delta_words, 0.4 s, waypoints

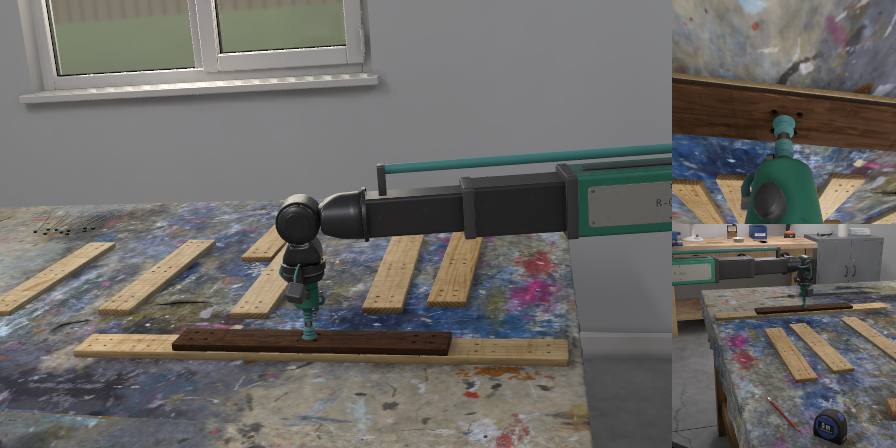R -85 549 1355, 0 100 0, -99 0 -14, 40. Camera 577, -2 26 96, 100 8 0

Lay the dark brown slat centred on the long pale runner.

R right 5 up 74 tipleft 14
